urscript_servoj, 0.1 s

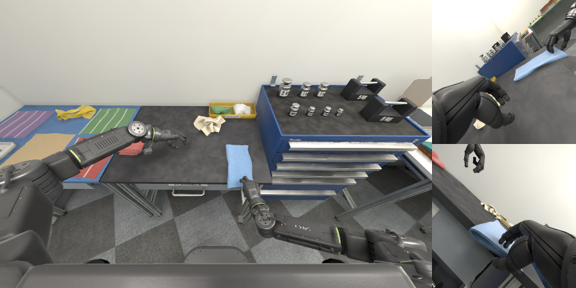R joints 17 47 -80 112 -55 -59 104, 411 -128 806, 56 9 -82, 81 14 57, 27, tips 13 20 104, 20 59 106, 5 60 106, -8 33 56, -18 33 50. L joints 61 50 -80 81 124 -37 -66, 568 171 913, 13 -28 -95, -40 87 -30, 22, tips 13 -22 104, 20 -57 105, 5 -57 105, -8 -34 55, -18 -33 50. Torso joints 781. Base. Head 0 50. Camera 130 0 1447, 64 0 -77, 0 -100 0
servoj([0.3008, 0.8279, -1.3968, 1.9501, -0.9536, -1.0338, 1.8136]) # right
rq_move(170) # right
set_thumb([0.013, 0.020, 0.104]) # right
set_index([0.020, 0.059, 0.106]) # right
set_middle([0.005, 0.060, 0.106]) # right
set_ring([-0.008, 0.033, 0.056]) # right
set_little([-0.018, 0.033, 0.050]) # right
servoj([1.0596, 0.8759, -1.3953, 1.4061, 2.1693, -0.6371, -1.1571]) # left
rq_move(185) # left
set_thumb([0.013, -0.022, 0.104]) # left
set_index([0.020, -0.057, 0.105]) # left
set_middle([0.005, -0.057, 0.105]) # left
set_ring([-0.008, -0.034, 0.055]) # left
set_little([-0.018, -0.033, 0.050]) # left
set_torso([0.781])
set_base([0.000, 0.000, 0.0000])
set_head([-0.0013, 0.8739])

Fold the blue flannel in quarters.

servoj([0.3072, 0.8261, -1.3928, 1.9543, -0.9406, -1.0317, 1.8034]) # right
rq_move(198) # right
set_thumb([0.012, 0.024, 0.104]) # right
set_index([0.020, 0.053, 0.106]) # right
set_middle([0.005, 0.054, 0.105]) # right
set_ring([-0.008, 0.034, 0.055]) # right
rq_move(186) # left
set_thumb([0.013, -0.021, 0.104]) # left
set_middle([0.005, -0.058, 0.105]) # left
set_little([-0.018, -0.033, 0.049]) # left
set_head([0.0008, 0.8739])
